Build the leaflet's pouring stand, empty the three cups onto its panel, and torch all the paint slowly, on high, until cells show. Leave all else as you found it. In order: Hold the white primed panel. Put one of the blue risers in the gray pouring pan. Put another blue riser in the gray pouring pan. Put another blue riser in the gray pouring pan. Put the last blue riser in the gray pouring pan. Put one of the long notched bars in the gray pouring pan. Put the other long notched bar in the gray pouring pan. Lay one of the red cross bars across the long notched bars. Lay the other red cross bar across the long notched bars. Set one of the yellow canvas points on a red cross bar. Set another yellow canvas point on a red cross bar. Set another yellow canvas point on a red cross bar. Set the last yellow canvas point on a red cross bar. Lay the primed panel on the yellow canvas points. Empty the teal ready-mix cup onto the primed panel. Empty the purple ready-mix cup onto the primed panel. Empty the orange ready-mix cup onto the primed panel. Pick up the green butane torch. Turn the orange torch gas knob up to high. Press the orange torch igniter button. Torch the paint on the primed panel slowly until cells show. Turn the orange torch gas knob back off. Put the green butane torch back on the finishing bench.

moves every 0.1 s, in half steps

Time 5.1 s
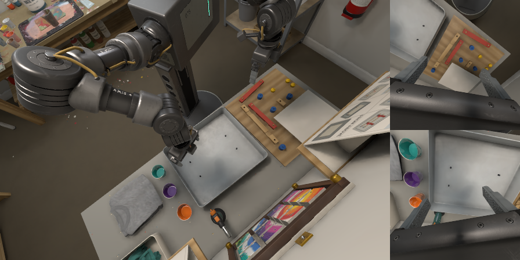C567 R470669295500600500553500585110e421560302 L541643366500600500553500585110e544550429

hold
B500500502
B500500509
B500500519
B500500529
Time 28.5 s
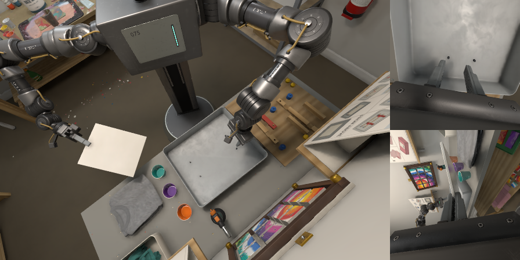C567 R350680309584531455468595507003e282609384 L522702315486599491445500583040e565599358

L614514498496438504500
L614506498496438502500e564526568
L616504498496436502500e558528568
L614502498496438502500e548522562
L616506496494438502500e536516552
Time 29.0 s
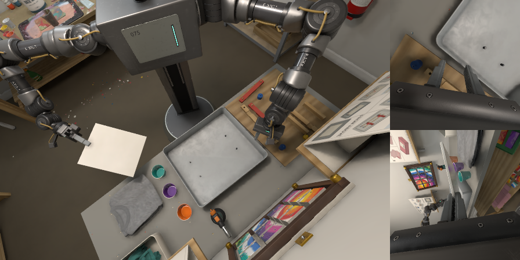C567 R350680309584531455468595507003e282609384 L549703314491598482411500545040e581606375

L612522498494436502500
L604536498494438500500
L588544498496444500500
L568542500496456500500
L546532500496470500500
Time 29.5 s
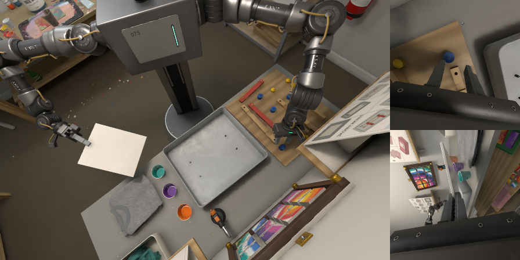C567 R350680309584531455468595507003e282609384 L575713314502597475400500492040e586613383

L528520500498482498500
L512508500
L502502500500498500500
hold
hold
L500514496
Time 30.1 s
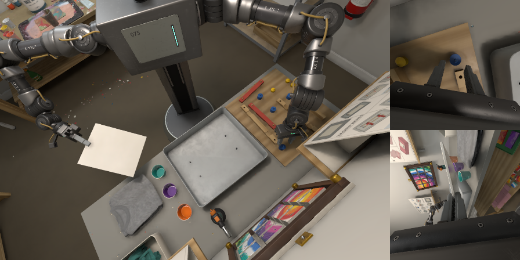C567 R350680309584531455468595507003e282609384 L578714314503597475401500486040e587615383

L500530492
L500540490
L500542488
L500536490
L500526494
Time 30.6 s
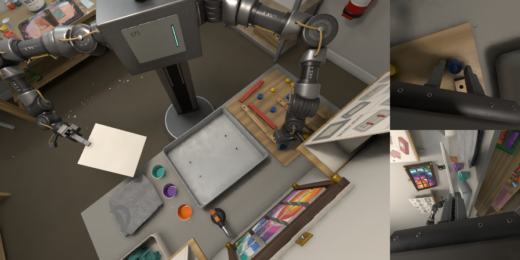C567 R350680309584531455468595507003e282609384 L578723312503597475401500486040e584621379

L500514498
L500504500500500500460
hold
hold
hold
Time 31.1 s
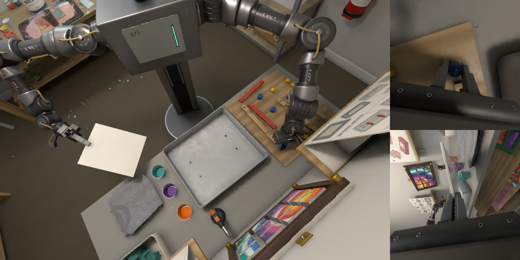C567 R350680309584531455468595507003e282609384 L578726311503597475401500486027e583622378

hold
hold
L500498500
L500484500
L500466500
L500446502e508462512
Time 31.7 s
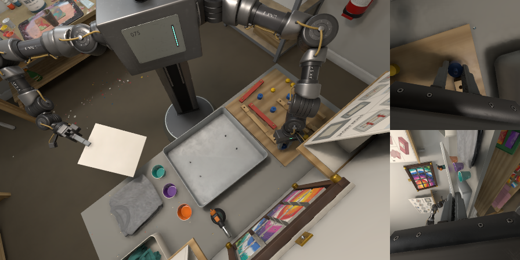C567 R350680309584531455468595507003e282609384 L578721311503597475401500486027e584620379

L494436502500504500500e508456512
L470430502500520500500
L442436504500536500500
L418444504500552500500
L402456504500560500500
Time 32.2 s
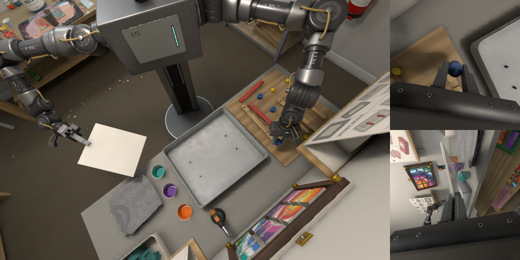C567 R350680309584531455468595507003e282609384 L567706312498597474400500510027e585610382

L390474504500564500500
L384490506502564500500e478484464
L386498504502562500500e472488456
L390504504500562502500e466490452
L404524506500564502500e466506452
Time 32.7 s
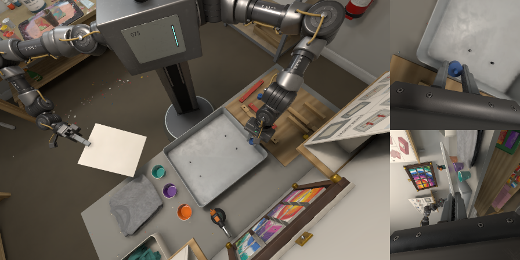C567 R350680309584531455468595507003e282609384 L538703313484597480422500563027e579606372

L426544508500564500500
L454560506500556500500
L482566504500546502500
L496550502500530502500
L500532502500518500500
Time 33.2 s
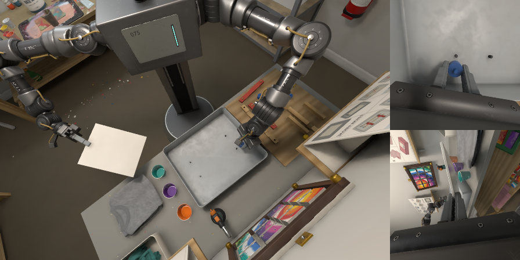C567 R350680309584532455468595507003e282609384 L527717314476597490459500591027e573613363

L500514502
hold
L500498500500500500500
hold
L500500498
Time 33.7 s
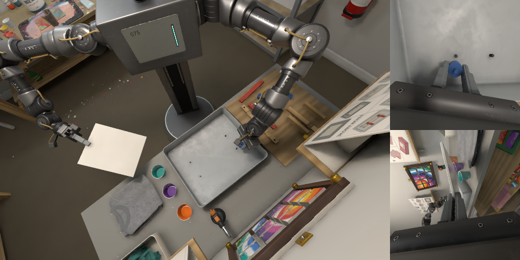C567 R350680309584531455468595507003e282609384 L527718314477597490461500592027e572614363

L488506494
L478512490
L476518490
L482522492
L490524496
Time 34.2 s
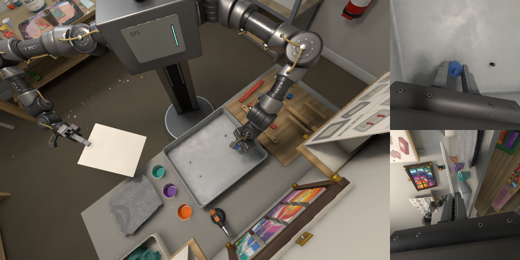C567 R350680309584531455468595507003e282609384 L522722312477597490461500592027e569617359

L498524500
L500522502
L500520500
L500512500
L500504500
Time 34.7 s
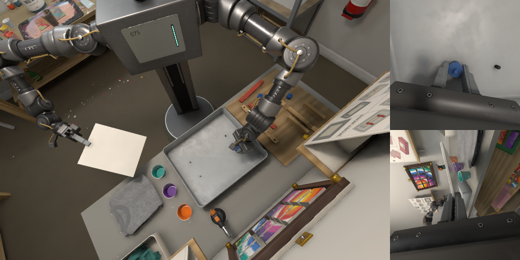C567 R350680309584531455468595507003e282609384 L522727312477597490461500592027e568621358

hold
hold
L500500500500500500513
hold
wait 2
L500492500
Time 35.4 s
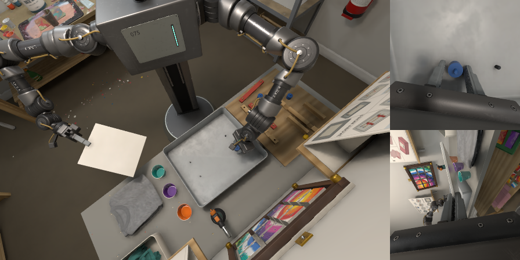C567 R350680309584531455468595507003e282609384 L522727312477597490461500592040e567621358

L500476500
L500448500500502500500
L502420500500504498500
L510404510502506496500e512428514
L524406526504508492500e516422522
